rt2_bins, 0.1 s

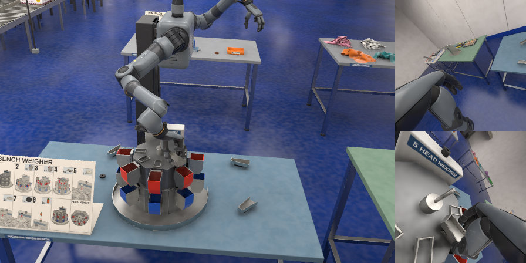R 144 -689 996, 23 -22 -95, 61 79 -3, 33, tips 16 21 124, 26 70 125, 6 70 125, -13 42 57. L 469 281 1313, 1 1 -100, -86 51 0, 69, tips 17 -4 124, 27 -89 125, 6 -89 125, -13 -40 67. Base. Camera 315 -1935 1865, -6 86 -51, 99 9 5

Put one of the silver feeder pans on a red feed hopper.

0 128 128 129 128 128 128 204 127 121 129 128 130 128 128 130 129 128 128 128 128 128 128 128 128 128 71 128 128 128 128 128 128 128 128 128 128 128 128 128 128 128
